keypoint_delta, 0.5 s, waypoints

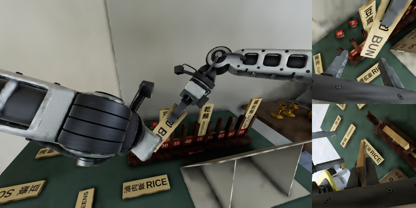R 52 234 302, -58 79 -21, 30 45 84, 10. L -31 244 243, 16 74 66, 78 32 -54, 66. Base. Camera 497, 0 51 86, 100 0 0

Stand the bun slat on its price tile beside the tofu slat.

R401444489595556536578533528 L346535598494526437467572407 B500500500
